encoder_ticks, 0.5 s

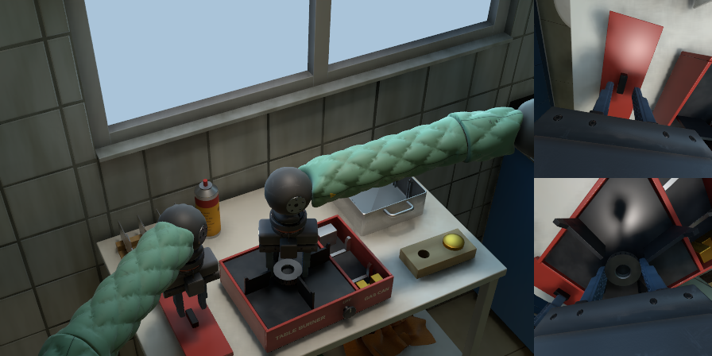R joints 98 4 -96 93 -82 84 -72, 673 254 905, 0 0 -100, -34 -94 0, 57. L joints 118 71 -123 114 95 -81 46, 672 456 882, 0 0 -100, 10 -99 0, 34. Torso joints 540. Camera -254 630 1985, 72 -26 -64, -35 -94 -1
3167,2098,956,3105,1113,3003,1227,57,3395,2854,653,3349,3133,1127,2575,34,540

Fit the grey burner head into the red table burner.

3168,2096,953,3105,1111,3005,1228,70,3395,2854,653,3348,3133,1127,2575,34,540
